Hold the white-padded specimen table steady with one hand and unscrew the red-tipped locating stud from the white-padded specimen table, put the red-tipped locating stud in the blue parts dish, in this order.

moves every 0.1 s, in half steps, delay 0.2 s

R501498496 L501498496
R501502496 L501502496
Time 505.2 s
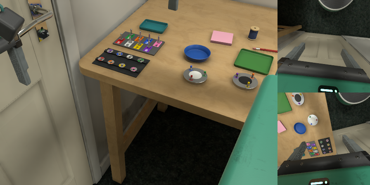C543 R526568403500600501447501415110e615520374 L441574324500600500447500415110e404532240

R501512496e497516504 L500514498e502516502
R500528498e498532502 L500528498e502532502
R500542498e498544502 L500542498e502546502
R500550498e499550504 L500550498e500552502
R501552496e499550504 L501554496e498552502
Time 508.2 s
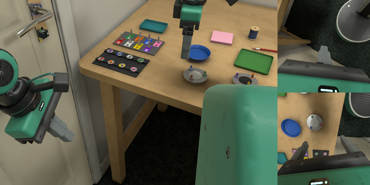C543 R533604408500600500481500402098e620558373 L464614338543589516488523403000e402581247

R515514507502476500500 L547512533506476471500
R515512507500476500500 L546510535506476469500
R513514507500478500500 L544510537506476469500
R513514507500478500500 L544508539506478471500
R515514505500478500500 L542508538506478471500
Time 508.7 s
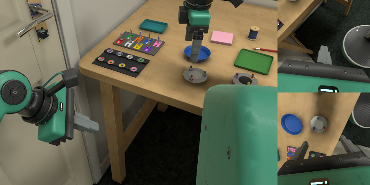C543 R537609410500600500502500400098e622560372 L476617348561573531516527405000e403593249

R515514505500478500500 L542508538506476471500
R513516505502478500500 L542506538506476469500e510542510
R511516506502478500500 L541504540506476469500e514542513
R511516504500478500500 L539504540506476471500e515540515
R511516504500478500500 L537506540506476471500
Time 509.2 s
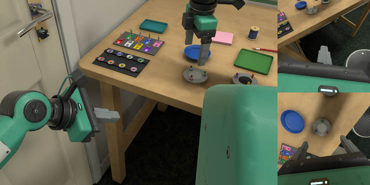C543 R540613412500600500522500403098e624561371 L486620360570553548543522413000e406604252

R509518504500478500500 L537506541506476471500
R507518503502478500500 L537504541506476471500
R507520503500476500500 L535502541506476471500
R508518501500478500500 L533502541506478471500
R504516501500482500500 L530502536505480474500
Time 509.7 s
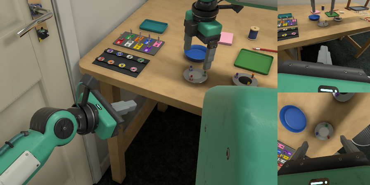C543 R542618414500600500540500408098e625562370 L495621370570534563563513424000e410612256

R502514498502484500500 L525502529504482478500e516490523
R502510498502488500500 L517498519503486484500e509478518
R502504498500492500500 L512498512502492490500e507480516
R501502496500496500500 L505498505501496494500e504488509
hold
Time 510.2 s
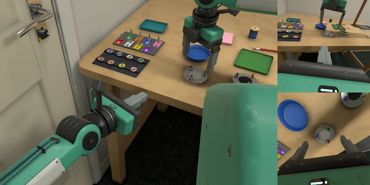C543 R543622415500600500554500416098e626563370 L502622379564518575576501435000e414611262

hold
R500496498
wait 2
R501496496 L503498496
L503496494
hold
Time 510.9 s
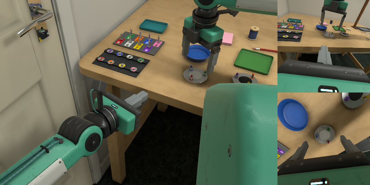C543 R543622415500600500554500416098e626563370 L502622379563517575576500436000e414610262

hold
hold
R501516496
R501536494
R503550494
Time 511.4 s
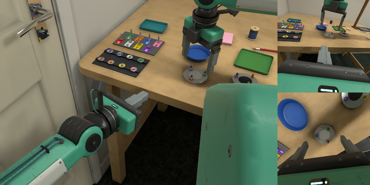C543 R543622414500600500554500416098e626563370 L502622379564517575576500436000e414610262

R503550496
R501540496
R501524496500500500500
R500510498
hold
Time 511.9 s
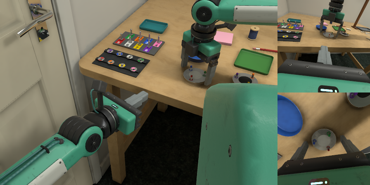C543 R544635414500600500555500416098e625563371 L502622379563517575576500436000e414610262

R500498498
R500498498500500500460
R500498498500500500460
R500498498500500500460
R501498496500500500460
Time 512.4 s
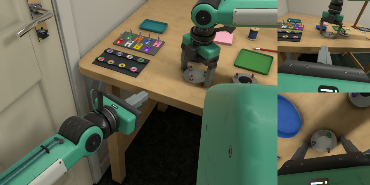C543 R544635414500600500555500416075e625563371 L502622379563517575576500436000e414610262

R501496496500500500490
R501486496500500500490
R500476498500500500490
R500478498
hold
R500494498
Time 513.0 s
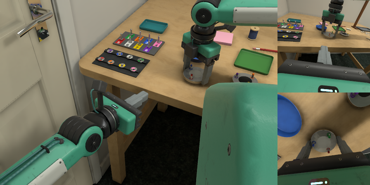C543 R543633414500600500555500416075e626563370 L502622379564517575576500436000e414610262

hold
R500494498500504500500
R495494495500520500500
R489492494500540498500
R483492491500562498500
R478492490500580500500
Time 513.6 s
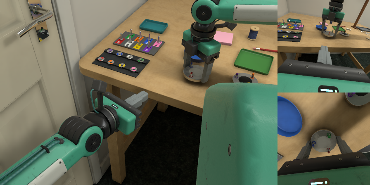C543 R543632413500600500546500411075e625563371 L502622379563517575576500436000e414610262

R474494489500590500500
R472494489500594500500
R472494489500596500500
R472494487500596500500
R472494487500598500500
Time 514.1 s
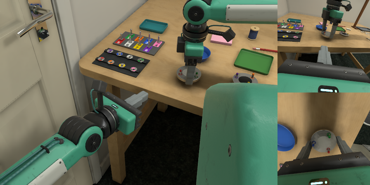C543 R536632411500600500472500404075e621563375 L502622379563517575576500436000e414610262

R474496489500598500500
R474496489500598500500e484520521
R474498487498598500500
R472498487500598500500
R472498489500596500500
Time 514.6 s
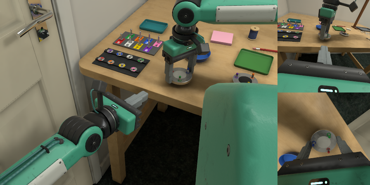C543 R529632409500600500407500462075e617566380 L502622379563517575576500436000e414610262

R472498489500596500500
R474500489500596500500
R476502489500590500500
R478502490500580500500
R483504491500560500500
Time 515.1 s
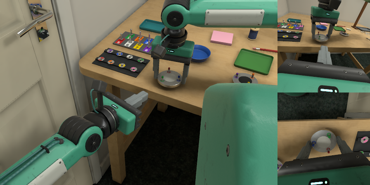C543 R521633406500600500412500547075e612572385 L502622379563517575576500436000e414610262

R489506494500542500500
R495506495500522500500
R499506496
hold
R502498498
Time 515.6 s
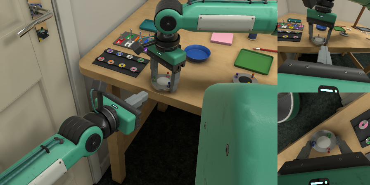C543 R518635405500600500438500579075e610576388 L502622379564517575576500436000e414610262

hold
hold
R500498498500500500518
hold
hold
hold
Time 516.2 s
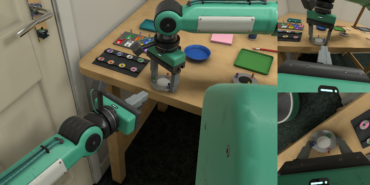C543 R518636405500600500438500579075e610576388 L502622379564517575576500436000e414610262

hold
hold
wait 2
R501496496 L502498498
R501484496 L510500510
R502468498 L520500526
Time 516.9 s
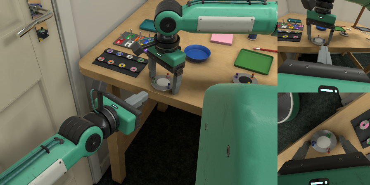C543 R518635405500600500438500579093e609576388 L502622379564517575576500436000e414610262

R506460503502502500500 L529504542
R507462507502502500460e500504500 L532506555
R513474517500500500460 L536512560
R516488525500500500460 L536516558
R516496521502500500461 L530518548
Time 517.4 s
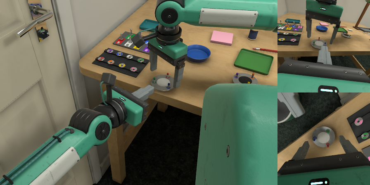C543 R519628406500600500439500579074e610575387 L508624390564517575576500435000e426618271

R512498514 L522518537
R507498505500500500500 L514518523
L510514514
L505508505
hold
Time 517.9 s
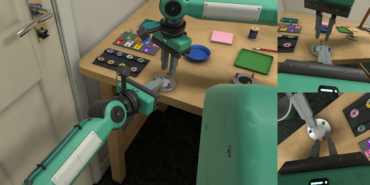C543 R522628411500600500439500579024e612572385 L514629401564517575576500435000e437626277

hold
hold
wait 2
L501500496
L501506496
L500510498
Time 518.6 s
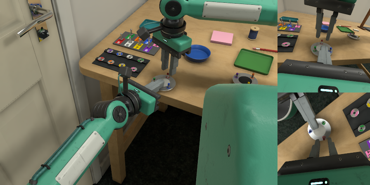C543 R522628411500600500439500579024e612572385 L514630401564517575576500435000e438626277

R500498498 L500512498
L500514498
hold
hold
R500512500500500500490 L498518500
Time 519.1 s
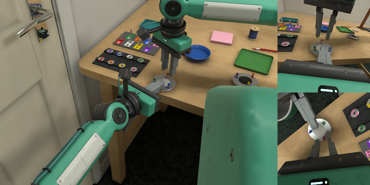C543 R522628411500600500439500579024e612572385 L515631401564515576576500435000e439629277

R500522502
R500526502
R500520500
R500510498
hold
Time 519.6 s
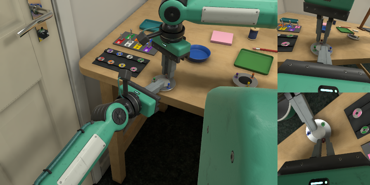C543 R522633411500600500439500579014e611573386 L515631401564515576576500435000e439630277

hold
R500498500500500500486
hold
hold
hold
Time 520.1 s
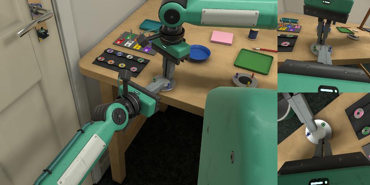C543 R522633411500600500439500579005e611573386 L515631401564514576576500435000e439630277

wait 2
R500498500500458500500
R500498500500414500500
R500498500500396500500
R502498500500396500500
R502498498500396500500
R502498498500396500500
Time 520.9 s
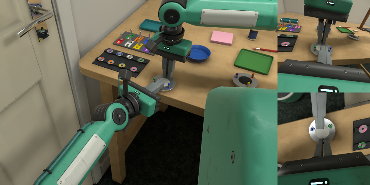C543 R522633411501600500405500532005e611575386 L515631401564514576576500435000e439630277

R502498498500396500500
R502498498500396500500
R502498498500394500500
R502498498500394500500
R502498500500396500500
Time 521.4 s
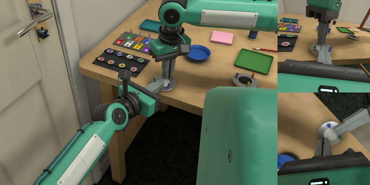C543 R521633411500600500419500441005e611576386 L515631401564514576576500436000e439630277

R504498501500396500500
R504500501502396500500
R504500501502396500500
R504500501502396498500
R504500501500396498500
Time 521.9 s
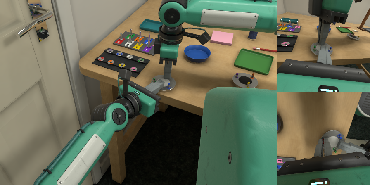C543 R521633411500600500492500400005e612577386 L515631401564514576576500435000e439630277

R504500501500394500500
R504500501500394500500
R504500503502396500500
R504500503502396500500
R504500503502396500500
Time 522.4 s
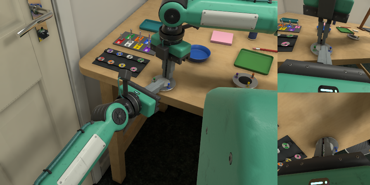C543 R521633411500600500583500444005e612578387 L515631401564515576576500435000e439630277

R504500503502396500500
R502500502502396500500
R502500502502410500510
R502500502502484498509
R502500502500564498500
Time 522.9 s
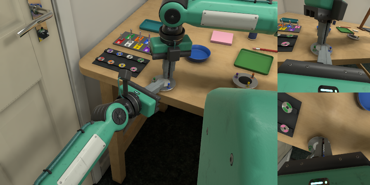C543 R522633411500600500594500534005e612579387 L515631401564515576576500435000e439630277

R500498498500606500500
R500498498500614500500
R500498498500614500500
R500500498500614500500
R500498498500614500500
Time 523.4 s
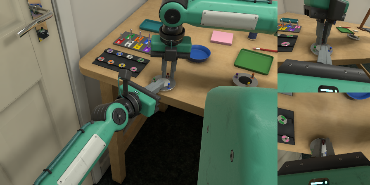C543 R522633411500600500595500470014e612578387 L515631401564515576576500436000e439630277

R500498500500600500486
R500498500500522500500
R500500498500438500500
R502500498500394500500
R502500498500386500500
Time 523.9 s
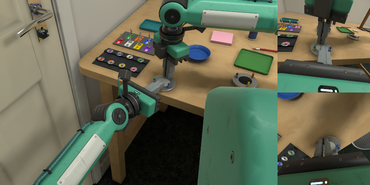C543 R522633411500600500562500421005e612577386 L515631401564515576576500436000e439630277

R502500498500384500500
R502500498500384500500
R502500498500386500500
R502500498500394500500
R502500498500432498500
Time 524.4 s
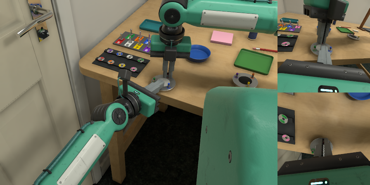C543 R521633412500600500599500513005e612578387 L515631401564514576576500435000e439630277

R502500498500472498500
hold
R502500498500500500500
hold
R500498498500500500500
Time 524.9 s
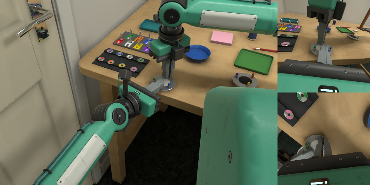C543 R521633412500600500586500552005e611579387 L515631401564514576576500435000e439630277

hold
hold
hold
R502500498500548500510
R504500499500594500509
